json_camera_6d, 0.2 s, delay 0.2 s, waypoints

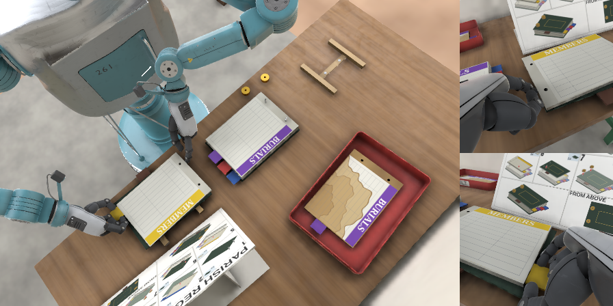R -291 158 912, 50 -11 86, 69 66 -31, 15, tips 17 27 106, 18 69 106, 6 44 65. L -149 -31 946, -36 51 78, -69 -71 14, 0, tips 33 -78 94, 29 -110 121, 5 -40 64. Base. Camera 1711, -10 -33 -94
{"right": {"position": [-0.291, 0.158, 0.912], "rotation": [0.533, -0.743, -0.404, 0.685, 0.660, -0.308], "gripper": 0.015, "thumb": [0.017, 0.027, 0.106], "index": [0.018, 0.069, 0.106], "middle": [0.006, 0.044, 0.065]}, "left": {"position": [-0.149, -0.031, 0.946], "rotation": [-0.628, 0.490, -0.604, -0.690, -0.709, 0.142], "gripper": 0.000, "thumb": [0.033, -0.078, 0.094], "index": [0.029, -0.110, 0.121], "middle": [0.005, -0.040, 0.064]}, "base": [0.000, 0.000, 0.000]}

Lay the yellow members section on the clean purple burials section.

{"right": {"position": [-0.290, 0.157, 0.913], "rotation": [0.541, -0.739, -0.401, 0.682, 0.664, -0.305], "gripper": 0.000, "thumb": [0.018, 0.038, 0.102], "index": [0.019, 0.057, 0.102], "middle": [0.006, 0.045, 0.063]}, "left": {"position": [-0.151, -0.030, 0.946], "rotation": [-0.629, 0.490, -0.604, -0.689, -0.710, 0.142], "gripper": 0.000, "thumb": [0.033, -0.078, 0.095], "index": [0.029, -0.109, 0.121], "middle": [0.005, -0.040, 0.064]}, "base": [0.000, 0.000, 0.000]}
